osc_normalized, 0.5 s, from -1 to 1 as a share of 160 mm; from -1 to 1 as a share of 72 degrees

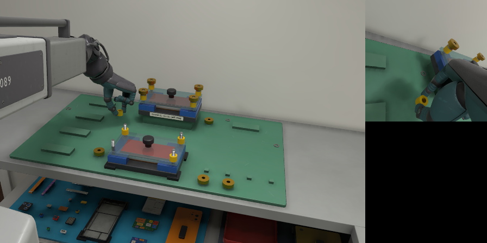R 805 -133 47, 0 0 -100, 61 -80 0, 0, tips 15 34 122, 16 61 122, 7 33 73, -8 29 67, -17 31 59. Base. Camera -166 -246 536, 88 -7 -47, -5 -100 5

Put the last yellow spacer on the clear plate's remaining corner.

[-0.559, -0.027, 0.324, -0.001, -0.003, -0.143, 1.00, 0.000, 0.000, 0.000, 0.000, 0.000, 0.000, 0.000, 0.000, 0.000, 0.000, 0.000, 0.000, 0.000, 0.000, 0.000, 0.000, 0.000, 0.000]
